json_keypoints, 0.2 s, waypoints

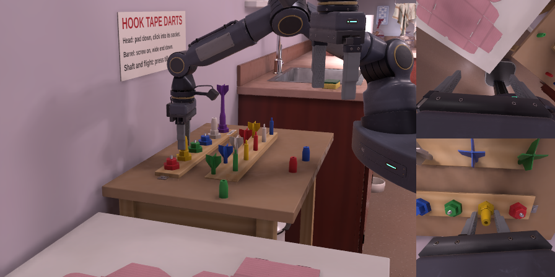R 611 -287 898, 0 0 -100, 39 92 0, 37. L 431 271 1139, 0 0 -100, 0 -100 0, 110. Camera 780 1034 1266, -17 -95 -26, -98 18 0
{"right": {"points": [610.9, -287.2, 1018.4, 599.7, -313.4, 898.4, 622.3, -260.6, 898.5]}, "left": {"points": [431.0, 270.6, 1259.3, 430.8, 205.6, 1139.3, 430.8, 335.6, 1139.3]}}

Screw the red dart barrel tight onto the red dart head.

{"right": {"points": [611.9, -287.0, 1020.7, 600.8, -313.1, 900.6, 623.4, -260.3, 900.7]}}
